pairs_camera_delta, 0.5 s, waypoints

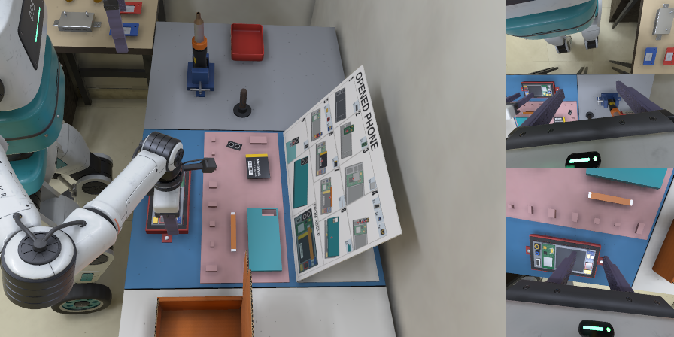R -182 109 1027, -7 54 84, 5 84 -54, 65. L -298 -322 1010, -7 54 84, -17 -83 52, 128. Base. Camera 981, 7 -54 -84

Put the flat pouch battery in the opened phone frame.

R: position x=+68 y=-51 z=+24 rotation rx=+2.2 ry=-18.2 rz=-28.5 | L: position x=+0 y=+0 z=+0 | base forward=+0 left=+0 turn_left=+0.0
